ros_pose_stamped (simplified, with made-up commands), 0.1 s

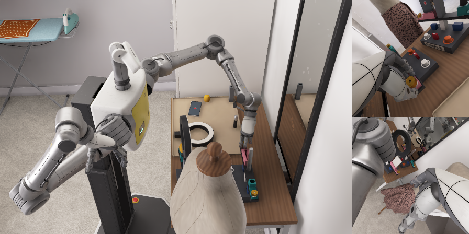R 129 -426 571, -3 -23 -97, 76 63 -17, 104, tips 9 -10 133, 25 112 135, 7 113 135, -11 113 131. L 589 199 150, -1 -1 -100, 0 100 -1, 32, tips 15 -27 134, 26 -74 135, 7 -77 135, -11 -43 71. Base. Camera 588 -1190 1515, -19 73 -65, 98 22 -4
right_pose: {position: {x: 0.1286, y: -0.4258, z: 0.5706}, orientation: {x: 0.415, y: 0.903, z: -0.111, w: 0.032}}
right_gripper: {position: 0.1037}
right_thumb: {thumb_x: 0.0088, thumb_y: -0.0100, thumb_z: 0.1330}
right_index: {index_x: 0.0249, index_y: 0.1123, index_z: 0.1349}
right_middle: {middle_x: 0.0065, middle_y: 0.1127, middle_z: 0.1353}
right_ring: {ring_x: -0.0114, ring_y: 0.1131, ring_z: 0.1313}
left_pose: {position: {x: 0.5894, y: 0.1993, z: 0.1505}, orientation: {x: 0.002, y: -1.000, z: 0.005, w: 0.003}}
left_gripper: {position: 0.0324}
left_thumb: {thumb_x: 0.0146, thumb_y: -0.0268, thumb_z: 0.1342}
left_index: {index_x: 0.0259, index_y: -0.0740, index_z: 0.1354}
left_middle: {middle_x: 0.0070, middle_y: -0.0769, middle_z: 0.1355}
left_ring: {ring_x: -0.0107, ring_y: -0.0434, ring_z: 0.0705}
base: {forward: 0.0000, left: 0.0000, turn_left: 0.000}

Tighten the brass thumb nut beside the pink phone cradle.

right_pose: {position: {x: 0.1292, y: -0.4268, z: 0.5702}, orientation: {x: 0.415, y: 0.903, z: -0.110, w: 0.031}}
right_thumb: {thumb_x: 0.0088, thumb_y: -0.0099, thumb_z: 0.1331}
right_index: {index_x: 0.0249, index_y: 0.1122, index_z: 0.1349}
right_middle: {middle_x: 0.0065, middle_y: 0.1127, middle_z: 0.1354}
right_ring: {ring_x: -0.0114, ring_y: 0.1130, ring_z: 0.1314}
left_pose: {position: {x: 0.5887, y: 0.1977, z: 0.1508}, orientation: {x: 0.098, y: -0.995, z: 0.008, w: 0.001}}
left_gripper: {position: 0.0236}
left_thumb: {thumb_x: 0.0157, thumb_y: -0.0318, thumb_z: 0.1342}
left_index: {index_x: 0.0259, index_y: -0.0690, index_z: 0.1354}
left_middle: {middle_x: 0.0071, middle_y: -0.0719, middle_z: 0.1355}
left_ring: {ring_x: -0.0107, ring_y: -0.0435, ring_z: 0.0718}
